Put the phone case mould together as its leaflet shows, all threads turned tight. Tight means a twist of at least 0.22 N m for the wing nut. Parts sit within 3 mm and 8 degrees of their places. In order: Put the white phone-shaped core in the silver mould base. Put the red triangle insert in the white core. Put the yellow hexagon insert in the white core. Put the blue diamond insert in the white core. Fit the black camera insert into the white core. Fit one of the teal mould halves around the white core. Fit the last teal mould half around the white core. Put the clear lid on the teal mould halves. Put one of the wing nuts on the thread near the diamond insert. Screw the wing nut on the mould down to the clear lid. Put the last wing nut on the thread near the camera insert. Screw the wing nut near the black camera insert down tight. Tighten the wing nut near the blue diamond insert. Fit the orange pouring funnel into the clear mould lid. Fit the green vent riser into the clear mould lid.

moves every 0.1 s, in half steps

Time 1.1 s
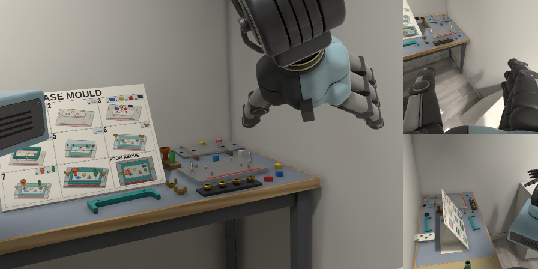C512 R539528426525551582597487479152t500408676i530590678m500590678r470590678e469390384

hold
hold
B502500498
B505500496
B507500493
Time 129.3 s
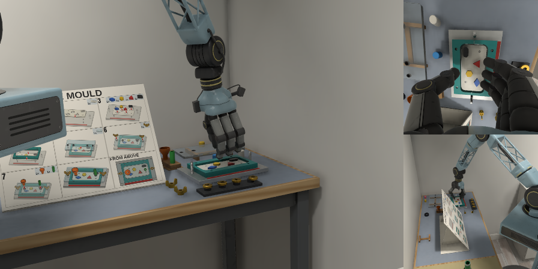C512 R509578585513598517544510411053t500461676i530537678m500537678r470537678e459421512

R489488553520502490500t500488500i500512500m500511500r500512500
R489490553516502492500t500487500i500512500m500512500r500512500
R489494553511502495500t500487500i500511500m500512500r500512500
R490496554506502498500t500487500i500511500m500512500r500511500
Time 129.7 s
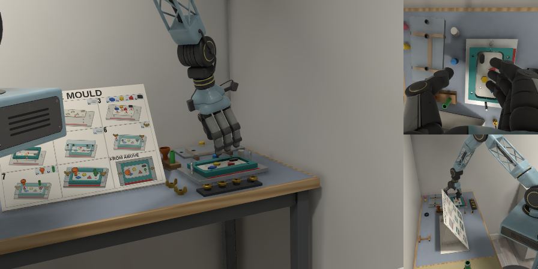C512 R507576596518595526543516411082t500447676i530551678m500552678r470552678e455421515

R489500557504502502500t500488500i500511500m500511500r500511500
R489500557t500488500i500512500m500511500r500511500
R491500556t500488500i500512500m500511500r500512500e499524517
R489500557501502502500t500487500i500512500m500512500r500512500e499526520
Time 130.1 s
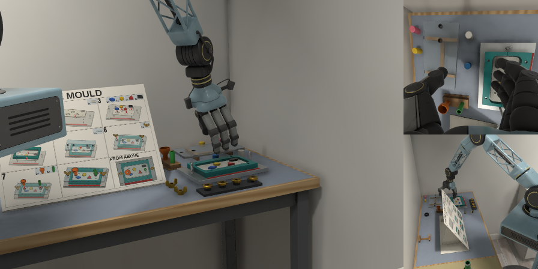C512 R504576607517595527542518411109t500433676i530566679m500565678r470566678e453425519

R491502556500502504500t500488500i500511500m500511500r500511500e496532524
R489504557495502508500t500492500e492540529
R489508557489500509500e496554534
R493508559483502511500e498566537
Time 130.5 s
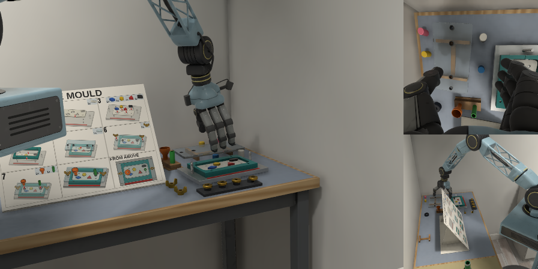C512 R502577618512597522540515410127t500424676i530574679m500574678r470574678e452433525

R492512558480502510500e502580539
R490512559479502511500e503592538
R489512557481502512500e504602540
R491510553483502511500e504606536
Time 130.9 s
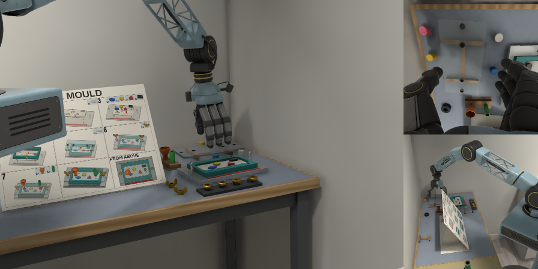C512 R500579630504600507538505408128t500423676i530575679m500574678r470574678e452451533

R493512545485500510500e508608528
R494508532488500508500
R497506521493500504500
hold
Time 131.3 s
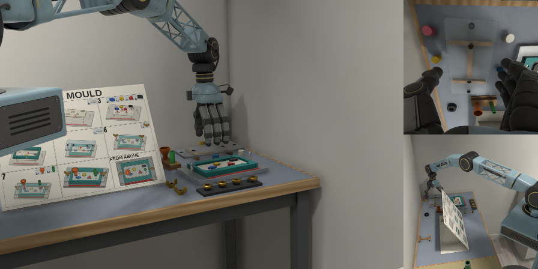C512 R499581635500600500537500407128t500423676i530575679m500574678r470574678e453470537

hold
hold
hold
hold
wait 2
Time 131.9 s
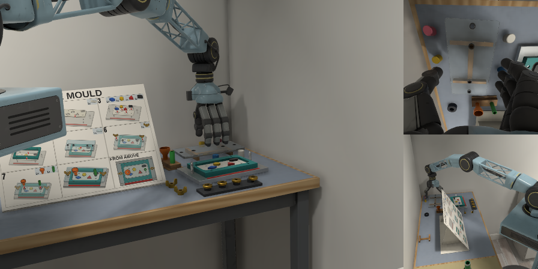C512 R499581635500600500537500407128t500423676i530575679m500574678r470574678e453471537

R497506499
R497516499
R496530498
R496540498
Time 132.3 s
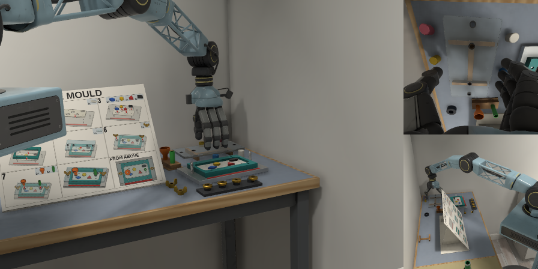C512 R499585635500600500538500407128t500423676i530575679m500574678r470574678e453472538

R496542498
R497536499
R500526500
R500516500
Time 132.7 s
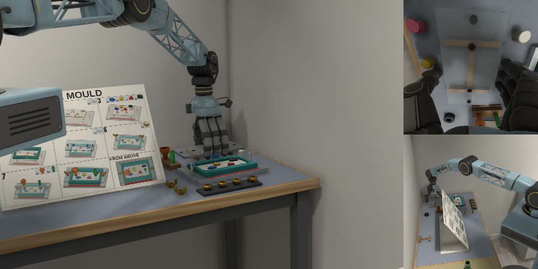C512 R498592635500600500537500407128t500423676i530575679m500574678r470574678e453477538

R500506500
hold
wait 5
Rt500504500i500498500m500498500r500497500
Rt500508500i500494500m500494500r500494500
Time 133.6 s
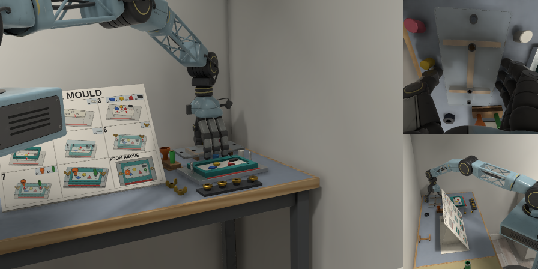C512 R498592635500600500537500407127t500424676i530574679m500574678r470574678e453477538

Rt500511500i500491500m500491500r500491500
Rt500505500i500501500m500501500r500501500
Rt500504501i500500501m500499500r500498500
Rt500514502i500495501m500494501r500493501
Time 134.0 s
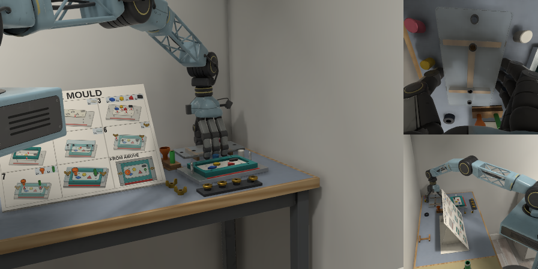C512 R498592635500600500537500407117t500430676i530571679m500570678r470570678e453477538

Rt500524501i500487501m500487501r500486501
hold
Rt500525500i500486501m500485501r500484501
Rr500484501
R502498499
R500494500
R501484497
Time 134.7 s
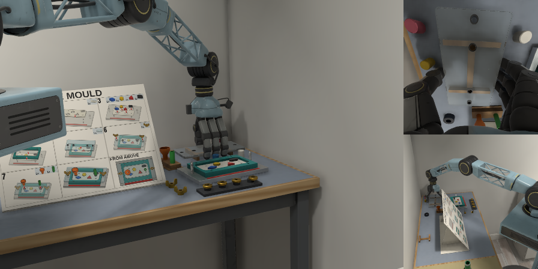C512 R498592635500600500537500407114t500431677i530569679m500569678r470569678e453477538

R501470494
R504458481500498500500
R507452462
R510452441498498501500
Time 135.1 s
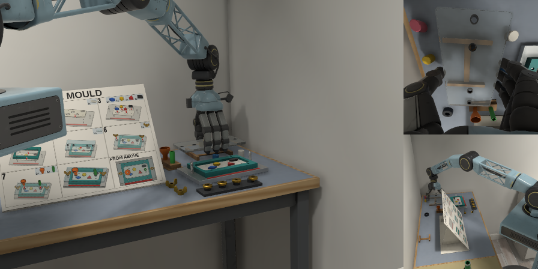C512 R499587633500600500538500408114t500431677i530569679m500569678r470569678e453467537

R513460420500498500500
R516474407500496500500
R517484397498496501500
R517488394498496501500e520418454
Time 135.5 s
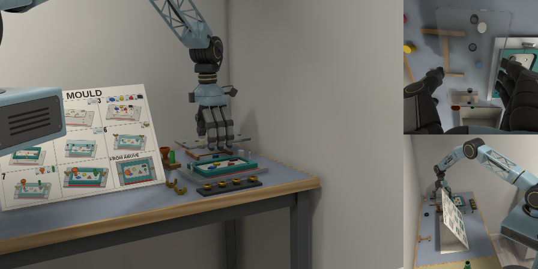C512 R501580616500600501540501408114t500431677i530569679m500569678r470569678e455446529

R517490394497496499500e522426453
R520492394497496499500e520434454
R517496397498496501500
R515502409498496501500
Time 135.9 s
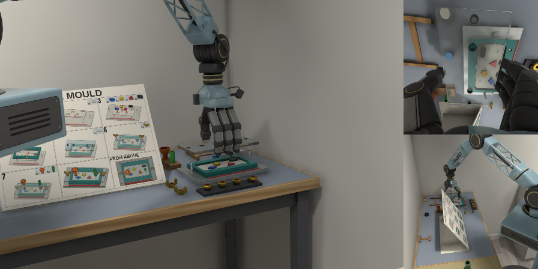C512 R506579593500600500543500410114t500431677i530569679m500569678r470569678e459432520

R512508426
R508512450498498501500
R504514473
R502508489
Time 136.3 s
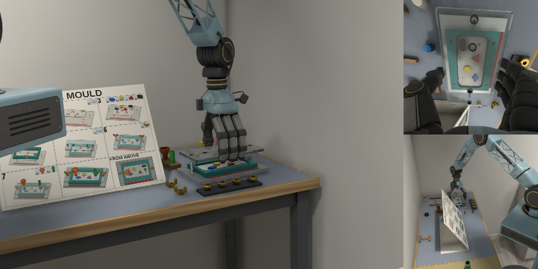C512 R508581581500600500545500411114t500431677i530569679m500569678r470569678e462428516

hold
hold
R500498500
hold
hold
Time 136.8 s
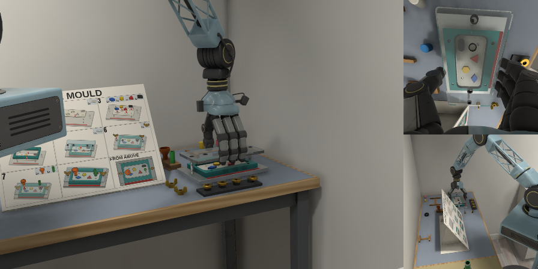C512 R508582581499600500545500411114t500431677i530569679m500569678r470569678e462428516

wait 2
R498500501
R499504503
R499510503
R499514503
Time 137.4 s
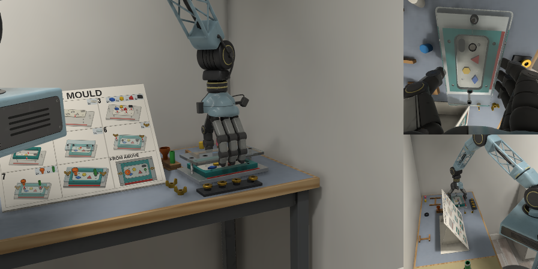C512 R507583581499600500545500411114t500431677i530569679m500569678r470569678e462429516

R498516501
R500518500
R500518500
R500518500
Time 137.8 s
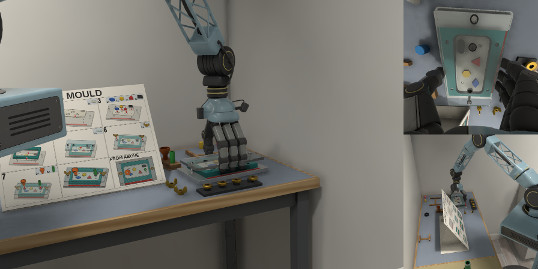C512 R507587582499600500545500411114t500431677i530569679m500569678r470569678e463432518

R500512500502498499500
R500506500
R500502500
hold
hold
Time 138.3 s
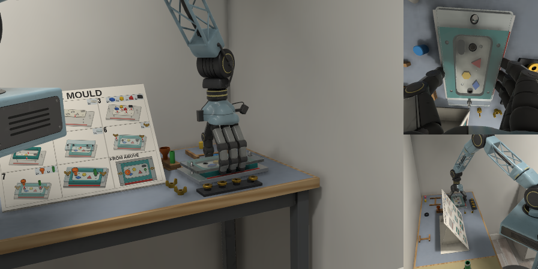C512 R507588582500600500545500411115t500431677i530569679m500569678r470569678e463433518

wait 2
R500502500t500512501i500493501m500493501r500492501
Rt500499500i500500501m500500501r500500501
Ri500501500m500501500r500501500
hold
Rt500500501i500501500m500501500r500501500
Rt500499500i500501500
Rt500495500i500505500m500505500r500505500
Rt500493499i500506500m500505500
Rm500503499
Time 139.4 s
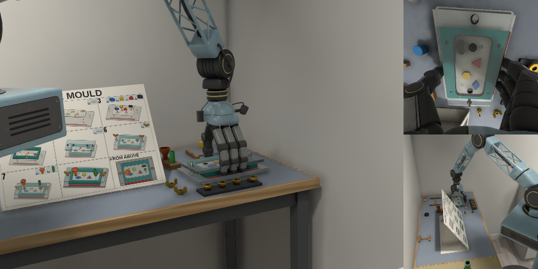C512 R507589582500600500545500411125t500425677i530575679m500574679r470574678e463433518

Rt500497499i500501499m500501500
hold
hold
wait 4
R500496500
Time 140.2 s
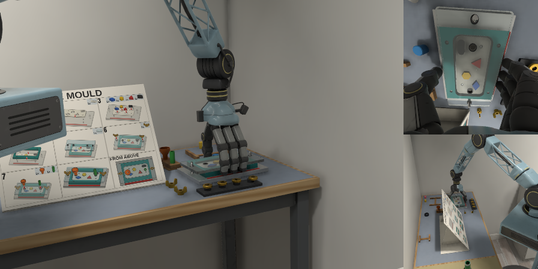C512 R507589582500600500545500411129t500423676i530575678m500575678r470575678e463433518

R500490500
R499478498
R499466498t500503500i500498500r500499500
R494458494498492501500t500506500i500495500m500496500r500495500
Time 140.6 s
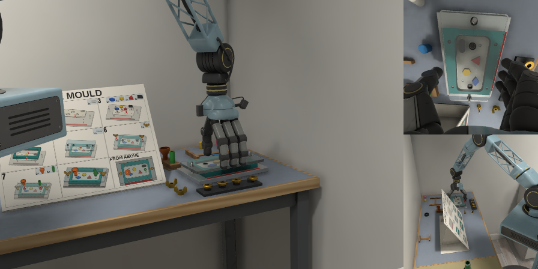C512 R507584582500600500546500411128t500424676i530574678m500575678r470575678e462430517

R488460489498484501500t500509500i500492500m500492500r500492500
R479468482500470500500t500510500i500490500m500490500r500490500
R473478477500458500500t500508500i500489500m500489500r500489500
R466490472498450501500t500506500i500489500m500489500r500489500e508470471
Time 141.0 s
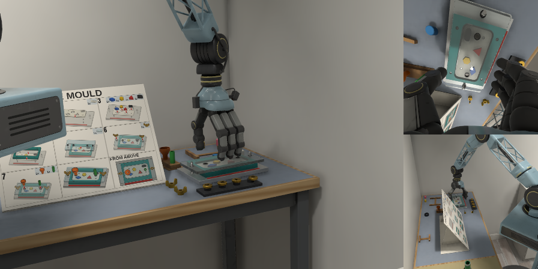C512 R503578578500600500565500424106t500434676i530562678m500563678r470563678e461423513

R462498470498446501500t500505500i500489500m500489500r500489500
R462500467500444500500t500506500i500489500m500489500r500489500
R461500465500442500500t500507500i500488500m500489500r500488500
R462500467500442500500t500509500i500488500m500489500r500488500
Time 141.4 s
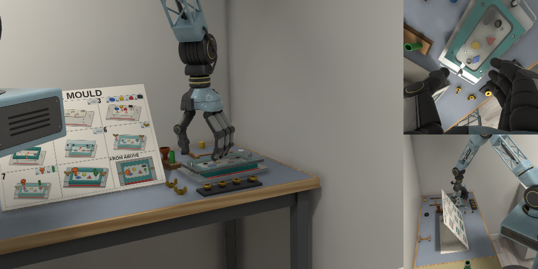C512 R495578571501600500590500456087t500440676i530549678m500550678r470549678e463418508

R462500467498444501500t500509500i500488500m500488500r500488500
R462500467498444501500t500509500i500489500m500488500r500489500
R461498468498444501500t500510500i500495500m500490500r500495500
R462500467500444500500t500511500i500495500m500495500r500495500e514484474
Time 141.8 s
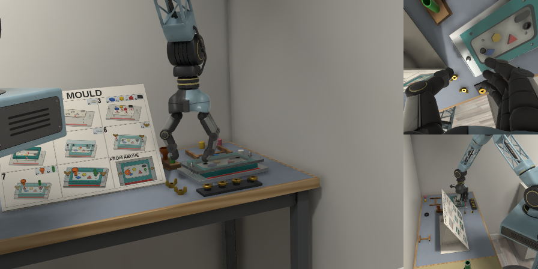C512 R487578565501600500600499494063t500451676i530538678m500537678r470538678e463414503

R462500467500444500500t500511500m500496500e514484474
R462500467499444503500t500507500i500499500m500499500r500499500e511486476
R461500468498444501500t500507499i500495499m500495499r500495499e506486480
R461502468498444501500t500501500i500499500m500499500r500499500e507488481
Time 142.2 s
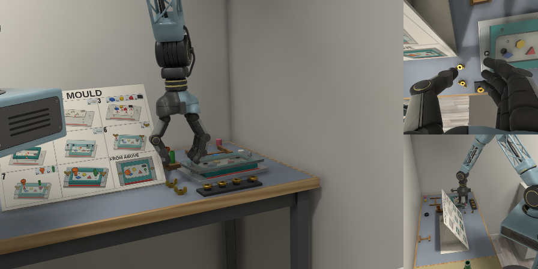C512 R479578558501600500594499533050t500460676i530534678m500534678r470534678e465411499

R463502469500446500500t500503500r500499500e508488483
R468506473499454503500t500506500i500498500m500498500r500498500e507494488
R474512478498464501500t500514497i500493498m500493498r500493498e507500496
R484516486498476501500t500501500i500501500m500501500r500501500e506506501
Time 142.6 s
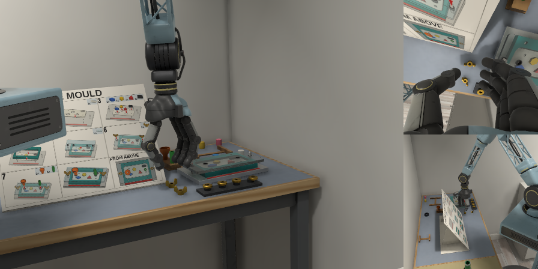C512 R473579553500600500580500560039t500468675i530530677m500530677r470530677e466409496

R491514494500488500500t500498501i500503501e504506502
R498508497500496500500i500504501r500504501e503504501
R500502500e503502501
Rt500499500e502500499
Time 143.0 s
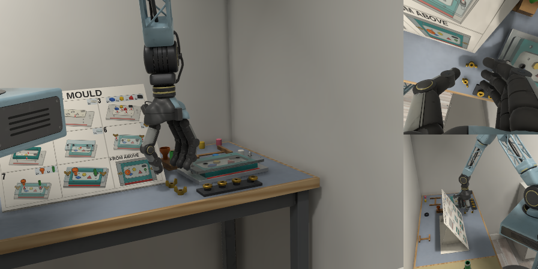C512 R473581553501600500578500563047t500464676i530534678m500534678r470534678e467410497

hold
hold
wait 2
R500506500500504500500
R500516500500508500500
